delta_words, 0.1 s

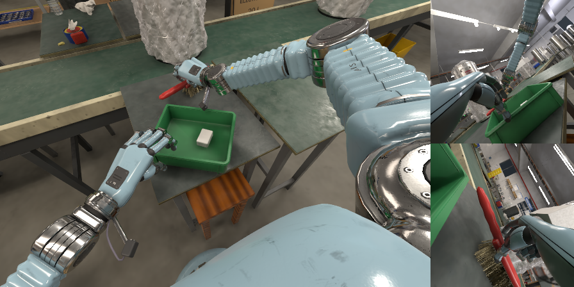R -103 462 635, 9 86 50, -81 -23 54, 32, tips 17 66 127, 26 114 128, 7 114 127, -10 65 57, -22 62 50. L -128 410 247, 29 82 49, -33 57 -75, 41, tips 16 -60 127, 25 -118 128, 7 -118 127, -11 -118 123, -28 -122 106. Camera 1299, 0 82 58, 100 0 0

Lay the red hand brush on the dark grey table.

R right 0 tipaway 0 close 15t501515497i498486497m499487495r500500500l501500500 L left 48 up 8 near 23 cw 3t500500500i500500500m500499499r500501500l500500500
